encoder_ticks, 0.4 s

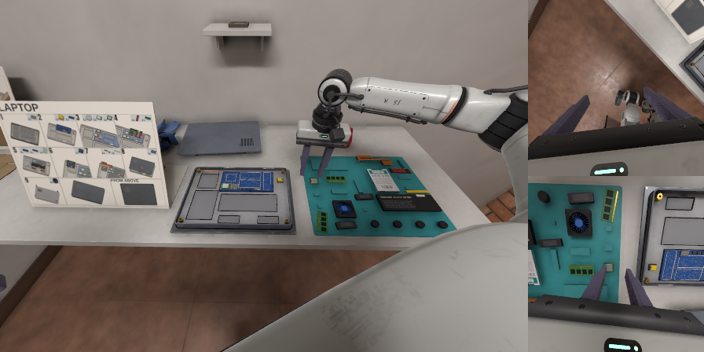R joints 88 64 -90 103 -91 88 -109, 453 -337 859, 1 1 -100, 53 85 1, 44. L joints 110 80 -84 126 -72 108 -106, 319 340 998, 0 0 -100, 42 -91 0, 128. Torso joints 305. Base. Head -24 47. Camera 142 -33 1274, 62 -28 -73, -41 -91 0
3050,2773,1027,3215,1010,3052,806,44,3297,2953,1089,3479,1232,3277,843,128,305,0,0,2048,1774,2582

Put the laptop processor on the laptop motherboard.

3031,2798,1020,3208,1001,3037,701,44,3297,2952,1089,3479,1232,3278,844,128,305,0,0,2048,1775,2582
